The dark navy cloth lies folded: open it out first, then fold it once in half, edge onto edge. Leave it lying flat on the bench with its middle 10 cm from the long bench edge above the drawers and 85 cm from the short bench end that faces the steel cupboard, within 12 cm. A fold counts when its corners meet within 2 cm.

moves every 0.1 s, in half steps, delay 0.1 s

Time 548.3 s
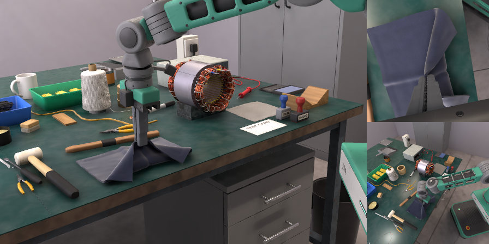C520 R468596483494600508558510419002e556503448

R489500514
R491500509499500498500
R494500505
hold
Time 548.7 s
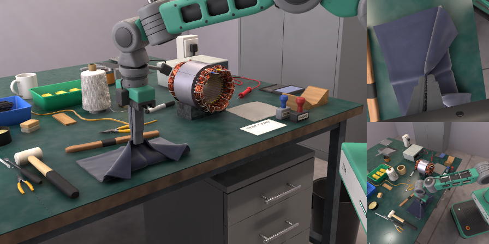C520 R465597486495600508558509419002e553506449

hold
hold
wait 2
R499498503498500501500
R496500506
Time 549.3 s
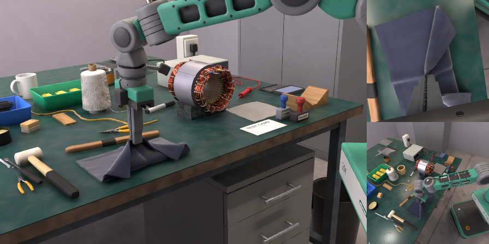C520 R465597486495600508558509419002e553507450

R493500510
R491504513500500500500
R489504518503500501500
R488506521
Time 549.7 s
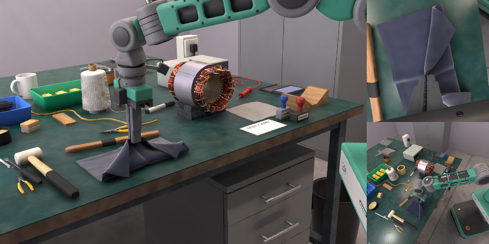C520 R463597488495600507558509419002e552509451

R486506522503500503500
R483506521
R483506521503500503500
R482506519503500503500
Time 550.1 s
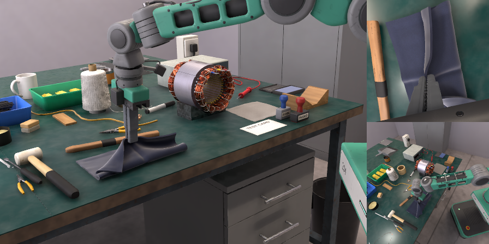C520 R461598492493599509558511419002e550511452

R484506518503500503500
R484508518503500503500
R484510518503500503500
R484512518503500503500
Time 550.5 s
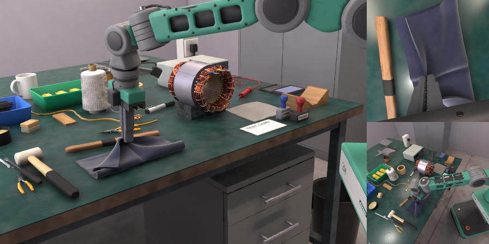C520 R457599496491599512557514419002e548515453

R486514517503500503500
R486514517504500505500
R489514514504500505500
R491510513503500503500
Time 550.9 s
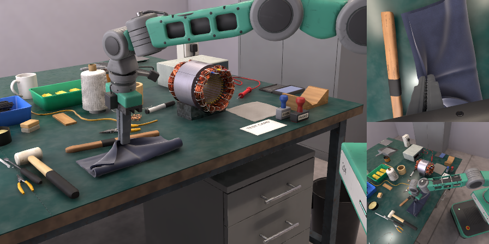C520 R455602500490598514557517420002e546519454

R495508509503500501500
R496504506503500501500
hold
R498500501
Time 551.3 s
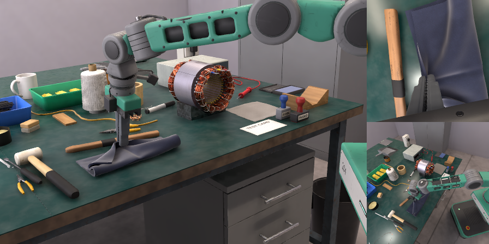C520 R453604502488598516557520420002e545520455

hold
hold
R499502503
hold
R498504505
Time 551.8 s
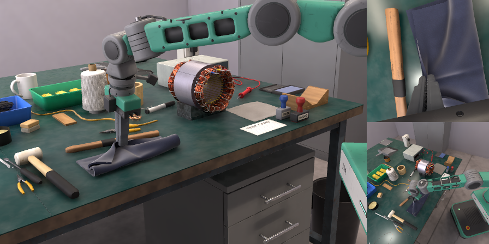C520 R453604502488598516557520420002e545521455

R498506505499500498500
R498506505497500497500
R499504503
R501502502
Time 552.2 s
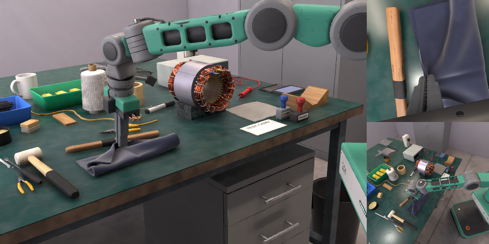C520 R452605503489598515557518420002e543523456

hold
hold
R500500500500500500514
R500500500500500500507
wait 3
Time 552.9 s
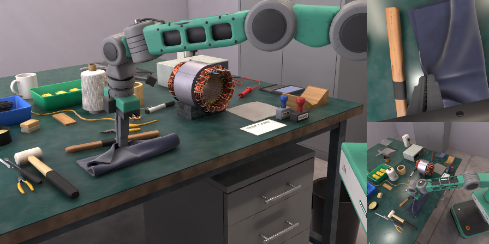C520 R453605503489598515557518420007e543524456

hold
R500500500500500500506
R499498503
R496496506500500500513
R494496507
R496498506
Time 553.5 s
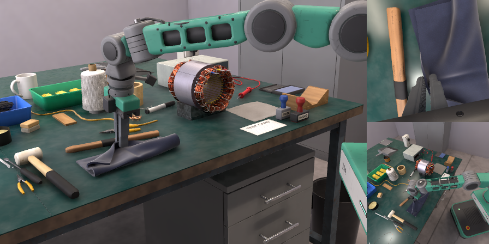C520 R452605504489598515557518420014e543524456

hold
hold
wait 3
R497498497500498500505
R493498494500494500508
